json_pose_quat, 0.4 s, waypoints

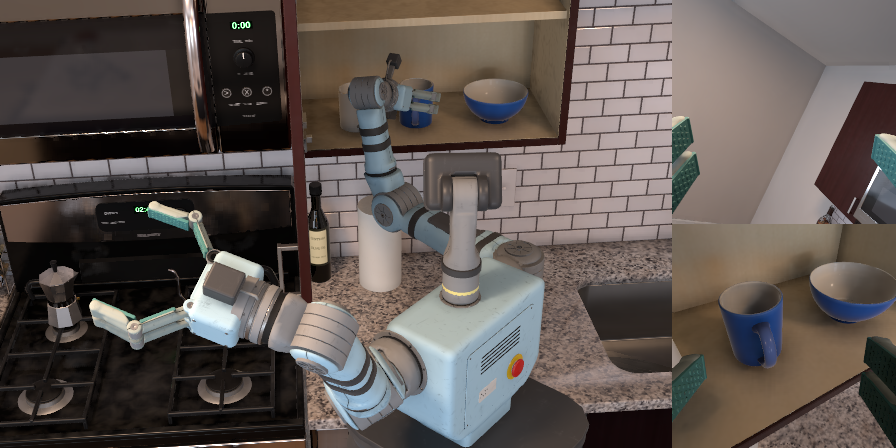R 465 -428 597, 23 -88 -42, -97 -25 0, 108. L 30 619 887, 85 43 30, 28 -85 44, 120. Camera -732 1097 1435, 59 -63 -51, -74 -67 -3
{"right": {"position": [0.465, -0.428, 0.597], "rotation": [0.328, 0.666, -0.515, 0.428], "gripper": 0.108}, "left": {"position": [0.030, 0.619, 0.887], "rotation": [0.001, 0.527, 0.270, 0.806], "gripper": 0.120}}

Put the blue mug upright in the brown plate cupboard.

{"right": {"position": [0.447, -0.403, 0.596], "rotation": [0.352, 0.641, -0.539, 0.417]}, "left": {"position": [0.029, 0.620, 0.887], "rotation": [0.002, 0.527, 0.269, 0.806]}}
